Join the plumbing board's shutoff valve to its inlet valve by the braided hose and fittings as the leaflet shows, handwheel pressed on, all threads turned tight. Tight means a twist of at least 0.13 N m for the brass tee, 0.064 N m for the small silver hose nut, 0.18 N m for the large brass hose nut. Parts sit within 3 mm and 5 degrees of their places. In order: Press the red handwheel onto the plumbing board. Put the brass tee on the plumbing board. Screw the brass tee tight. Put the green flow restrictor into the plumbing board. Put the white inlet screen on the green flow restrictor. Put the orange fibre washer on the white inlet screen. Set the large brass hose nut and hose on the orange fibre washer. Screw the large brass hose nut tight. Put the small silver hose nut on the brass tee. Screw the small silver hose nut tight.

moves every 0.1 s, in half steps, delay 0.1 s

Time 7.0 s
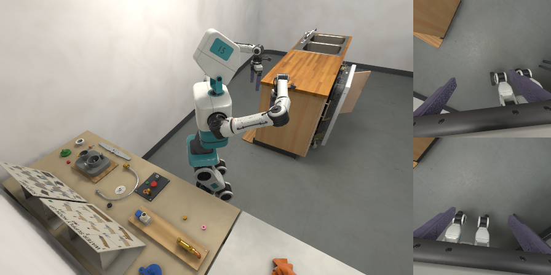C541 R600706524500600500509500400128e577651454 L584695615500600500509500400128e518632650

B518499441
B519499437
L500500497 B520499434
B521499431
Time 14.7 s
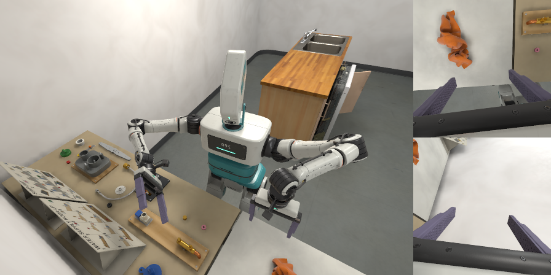C541 R447668343533503406468406486128e397675476 L548695344500600500413500549128e614632379

R411608571557532474500e497516561
R433608585556526475500e498514563
R451602596555524473500e503506557
R465592606555522473500e503504557
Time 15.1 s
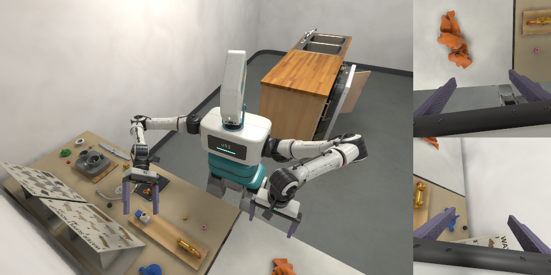C541 R425693360512542410441430459128e396679490 L548695344500600500413500549128e614632379

R477582609552518473500
R489570609548518471500
R495558604545518473500
R501546598541516475500
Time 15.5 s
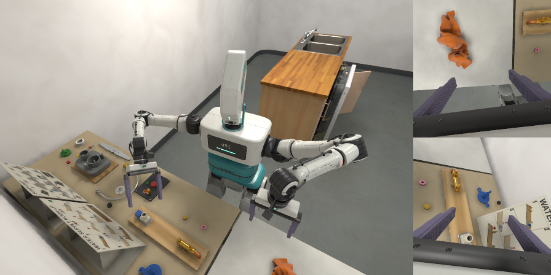C541 R421711384513570430422463450128e398679502 L548695344500600500413500549128e614632379

R505534590535514477500
R507526579530512481500
R509520567526510484500
R508514553521508488500
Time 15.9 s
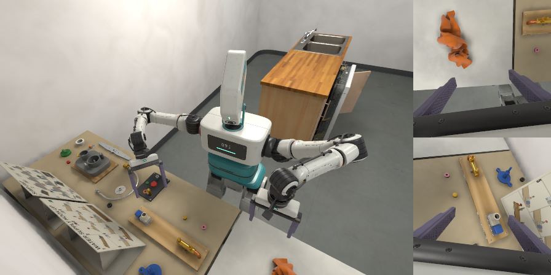C541 R423718403519583447413489452128e400679511 L548695344500600500413500548128e614632379

R506508540516504491500
R503504525511502495500
R501502512505502497500
hold
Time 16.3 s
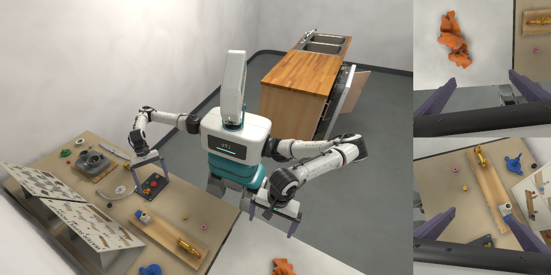C541 R424719411522586455411500455128e401679514 L548695344500600500413500548128e614632379

hold
hold
R494506512505498504460
R485512530510496507460
R473522551517494510460
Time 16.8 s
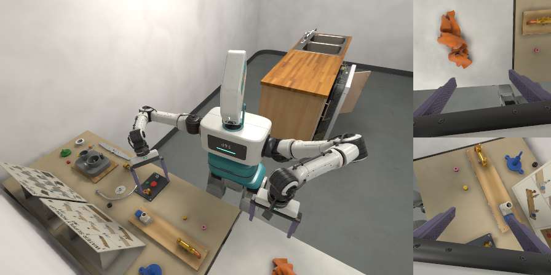C541 R424720412522587457411500454128e401679514 L548695344500600500413500548128e614632379

R464536570523492515500
R460548578527492517500
R461558579530490518460
R463570573531490520462
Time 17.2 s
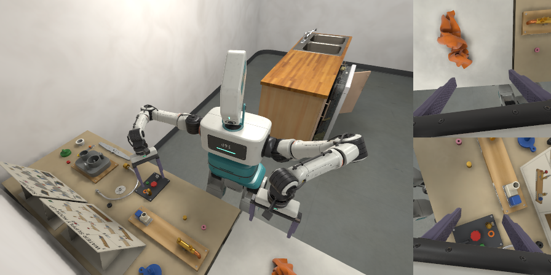C541 R417727426515595471414498450089e403680519 L548695344500600500413500549128e614632379

R468580562531490520500
R475582545528492515500
R485574528521492512500
R493554515513494508500
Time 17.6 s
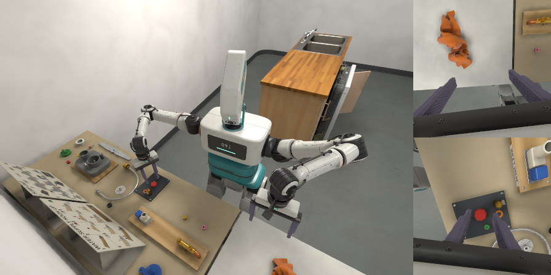C541 R410744439504600494418500443051e403681519 L548695344500600500413500548128e614632379

R499532506506498505500
R498514501
hold
R500500500
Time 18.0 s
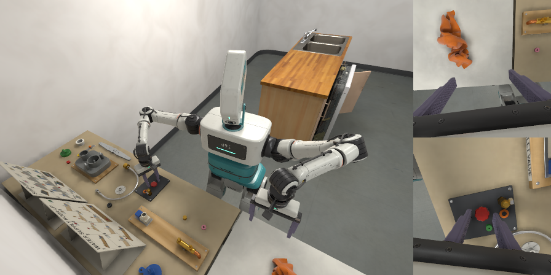C541 R409752441500600500419500441051e402682516 L548695344500600500413500548128e614632379

hold
R500502500
R500506500
R500512500
R499518498
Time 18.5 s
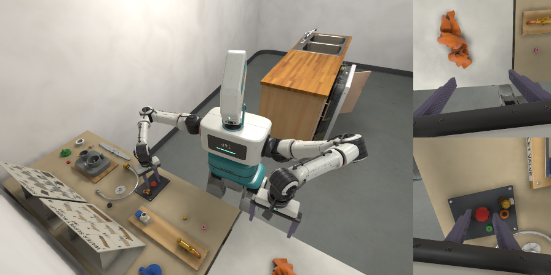C541 R409753441500600500419500441051e402682516 L548695344500600500413500548128e614632379

R500518500500500497500
R502510499
R500504500500500500500
hold
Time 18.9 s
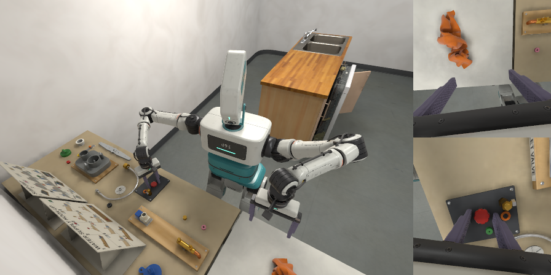C541 R409756441501600500419501441051e402682516 L548695344500600500413500549128e614632379

R501500502500500500460
R500500500500500500460
R500500500500500500460
hold
hold
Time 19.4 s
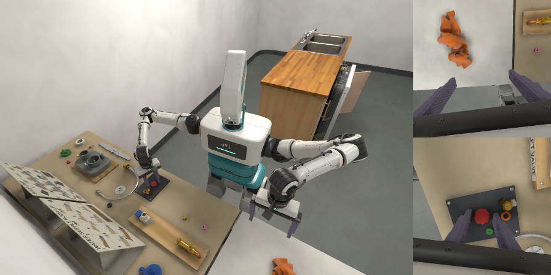C541 R409756441500600500419500441051e402682516 L548695344500600500413500549128e614632379

R500500500500500500463
hold
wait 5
R500486500 L495498506503500505500
R500468500 L487496516505498511500
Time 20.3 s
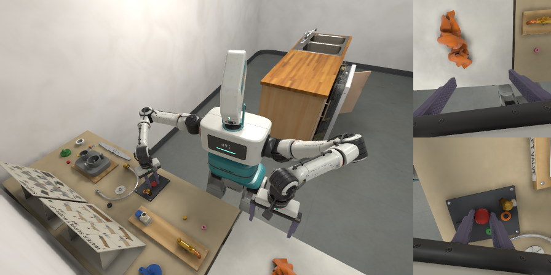C541 R409756441501600500419501441036e402682516 L547695344500600500413500549128e614632379

R502446496 L478492531508498519500
R507428490500502500500 L469490539511496526500
R517422473500504500500 L464490546515496531500
R530426452500506500500 L463488548518496532500
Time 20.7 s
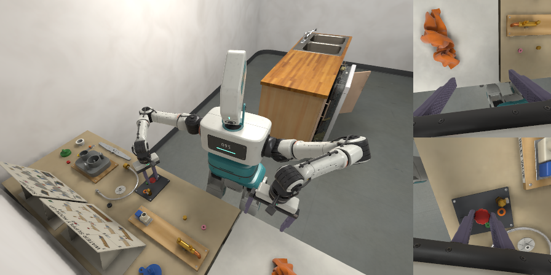C541 R410743440500600500418500442036e401681515 L542694351484598507413482546128e619635379

R543438430503510500500 L462486549518496532500
R554452415502510499500e478490383 L462484549516496533500e520520503
R560466405500510500500e487486379 L462484549517496534500e538546502
R562474404498510501500e497486382 L462484549517494534500
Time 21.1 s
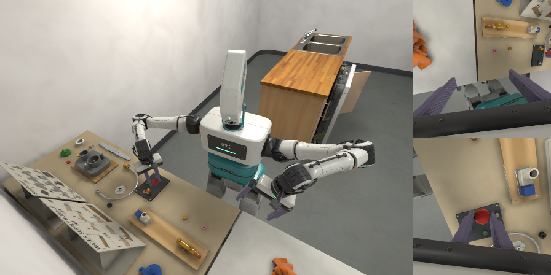C541 R419731426500600501415501447036e396680496 L535691361464592517418460540128e626641381

R564480403500510500500 L465484547517494534500
R564484403499510498500 L463480548516496533500
R564488403497510500500 L465482547515498531500
R562488401497510500500 L469482542515496528500
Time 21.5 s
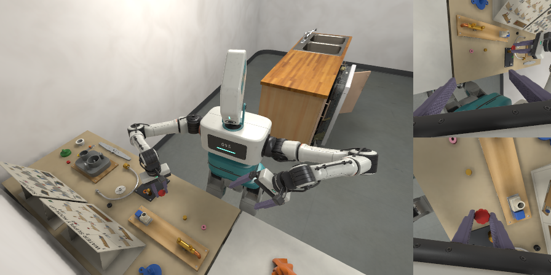C541 R434726402500600501411501454036e398678469 L526687373439575527431434530128e634652381

R564492400497510500500e546478399 L478488531513496522500
R564494400497510500500e553462408 L487492519508498514500
R561494400498510501500e561466413 L493496510503500508500
R561494400497510500500
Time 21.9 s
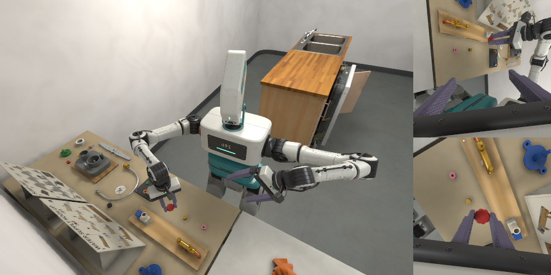C541 R448724381500600501408501462036e408673446 L521684379429563531441423523128e638660382

R564498400497510500500
R564502400497510500500
R559504404496510501500
R553506413496508501500
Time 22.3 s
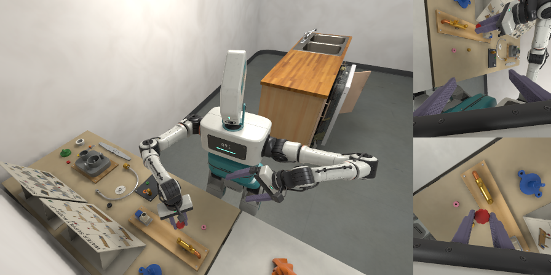C541 R462724359501600502405501469036e425670426 L521684379428563531442422523128e638660382

R538506433496506501500
R525506455498504501500
R511504477
hold
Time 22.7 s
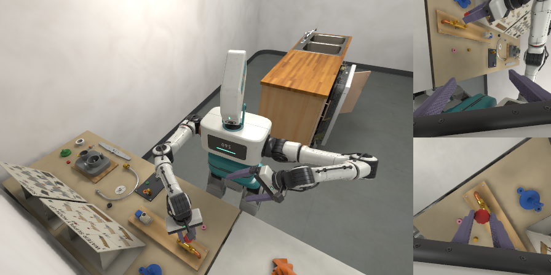C541 R470725347500600501404501473036e442670416 L521684379428563531442422523128e638660382

hold
hold
R500512500
R500524500499500498500
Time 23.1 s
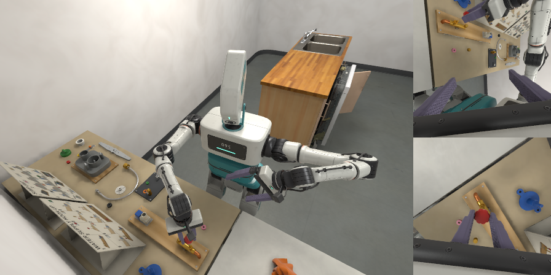C541 R470725347500600500404500473036e443670416 L521684379428563531442422523128e638660382

R498538501e488514501
R498546501
R498546501
R498538501
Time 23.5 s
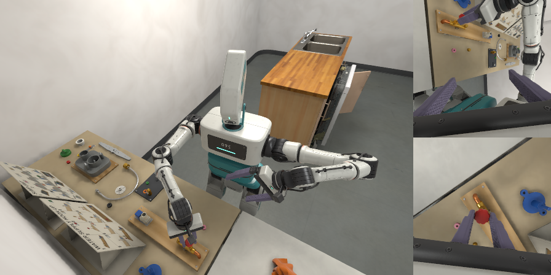C541 R469734347501600500404501473036e441673416 L521684379428563531442422523128e638660382

R500528500
R500522500
R500520500
R500520500
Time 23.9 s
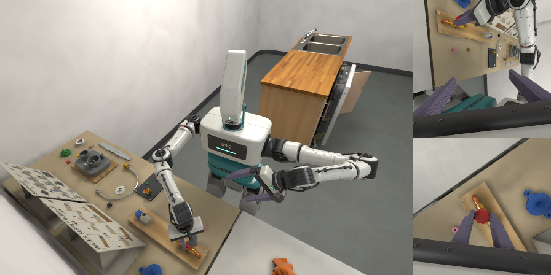C541 R469739347501600500404501473036e440677416 L521684379428563531442422523128e638660382

R499524498
R499526498
hold
hold
R498518501
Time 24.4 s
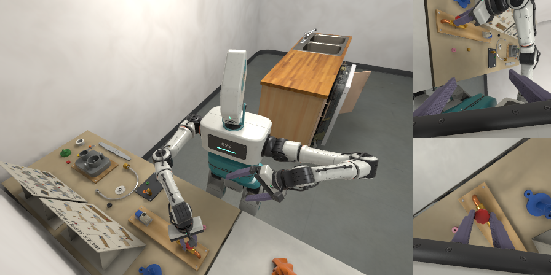C541 R469739347501600500404501473036e440678416 L521684379428563531442422523128e638660382

R498510501
R498502501
R498494501
hold
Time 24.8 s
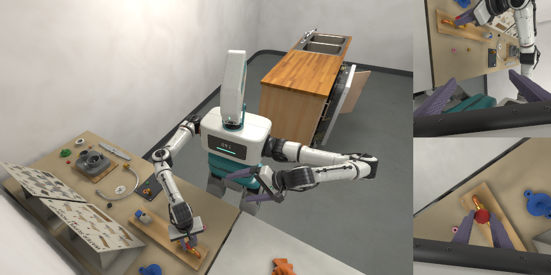C541 R469739347501600500404501473036e440678416 L521684379428563531442422523128e638660382

hold
hold
R500494500500500503516
hold
hold
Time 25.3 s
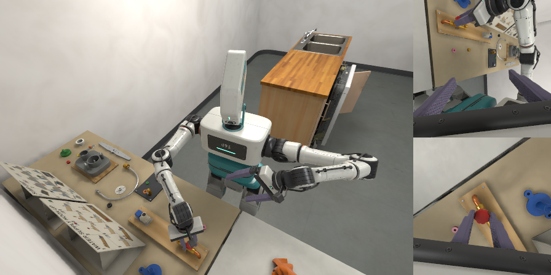C541 R469739347501600500404501473036e440677416 L521684379428563531442422523128e638660382

hold
R500498500
hold
R497496502500498500500
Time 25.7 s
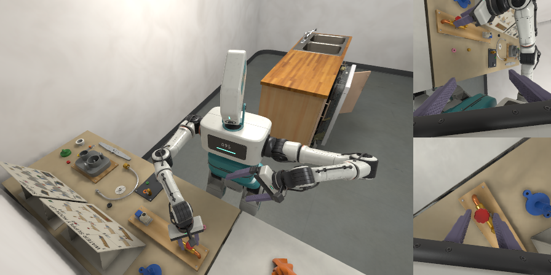C541 R469739347500600499404500473052e440677416 L521684379428563531442422523128e638660382

R494488509500494500500
R482482523500482500488
R466478542500466500500e448486527
R451482559502452499500e428488547
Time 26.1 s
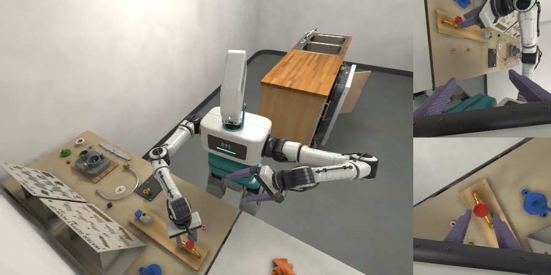C541 R467736350500600499407500463052e437676418 L521684379428563531442422523128e638660382

R439490576502440499500e417496559
R433498585502432499500
R429502587500428500500
R429504587501428502500
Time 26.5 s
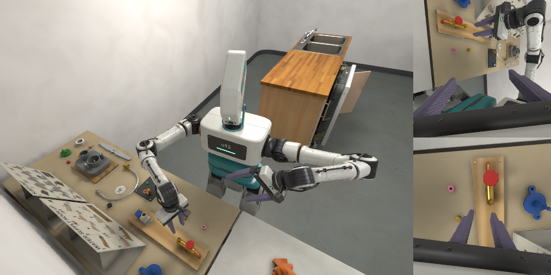C541 R453734367501600499433499426040e419675431 L521684379428563531442422523128e638660382

R429506587503430500500
R429506587503430500500e443504589
R429506587503428500500
R431506586503428500500
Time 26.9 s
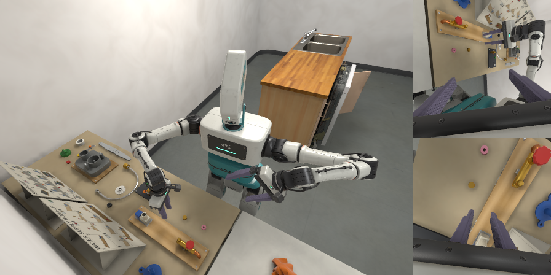C541 R438735386500600499481499402040e405677450 L521684379428563531442422523128e638660382

R431510586503430500500
R431510586500430500500
R431510586500430500500
R430512584501430502500
